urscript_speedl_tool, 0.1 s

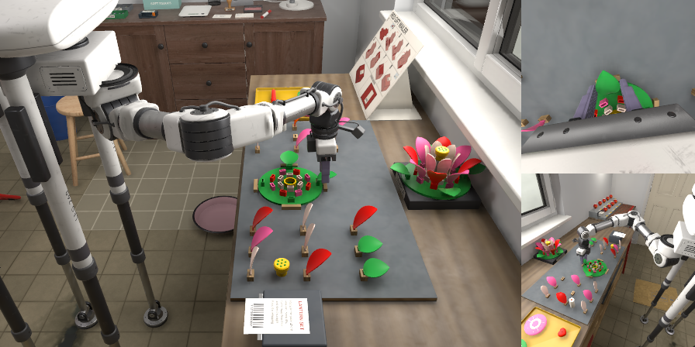R 151 675 963, 5 100 0, -3 0 -100, 41. Base. Camera 733, -2 57 82, 100 3 0

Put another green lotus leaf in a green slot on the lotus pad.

speedl(in_tool([0.000, 0.000, 0.000, 0.00, 0.00, 0.00]), a=5)
rq_move(118)
set_base([0.000, 0.000, 0.00])
